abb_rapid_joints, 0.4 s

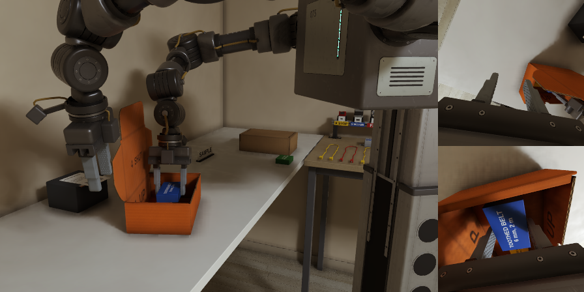R joints 82 23 -110 99 -58 -10 85, 492 -123 851, 3 17 -99, -98 20 0, 58. L joints 98 14 -116 70 -60 24 -42, 622 129 982, -4 -22 -97, -19 -96 22, 48. Torso joints 798. Base. Camera 493 782 1191, -14 -96 -23, -99 15 0
T_ROB_R: MoveAbsJ [82.2,22.6,-110.5,98.6,-57.7,-9.9,85.1], vmax, fine, tool0;
T_ROB_R: g_MoveTo 57.5;
T_ROB_L: MoveAbsJ [98.4,14.5,-115.6,69.7,-60.4,24.4,-41.9], vmax, fine, tool0;
T_ROB_L: g_MoveTo 48.2;
Set_torso [798.3];
Set_base [0.0,0.0,0.0];

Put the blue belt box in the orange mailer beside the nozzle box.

T_ROB_R: MoveAbsJ [79.1,21.8,-112.7,94.8,-53.9,-11.0,81.7], vmax, fine, tool0;
T_ROB_R: g_MoveTo 69.5;
T_ROB_L: MoveAbsJ [98.2,14.3,-115.7,69.5,-60.3,24.4,-42.0], vmax, fine, tool0;
Set_torso [799.8];
Set_base [0.1,0.0,0.0];
